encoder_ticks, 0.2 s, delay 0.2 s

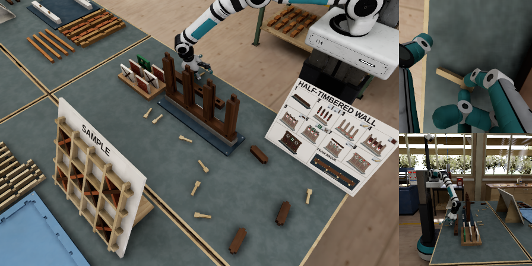R joints 59 84 53 -18 57 -4, 322 -555 20, -33 4 -94, 69 -68 -27, 58, tips 0 -78 147, 12 -6 145, -13 -17 93, -8 8 144, -112 -36 130. Torso joints 863. Base. Camera 1118 219 1007, -43 -41 -81, -68 73 -1
2716,3006,2647,1843,2691,2003,58,0,-78,147,12,-6,145,-13,-17,93,-8,8,144,-112,-36,130,863,0,0,2048

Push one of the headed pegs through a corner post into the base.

2694,2896,2799,1834,2623,1884,43,0,-78,147,2,0,138,-13,-17,93,0,2,138,-113,-37,129,863,0,0,2048
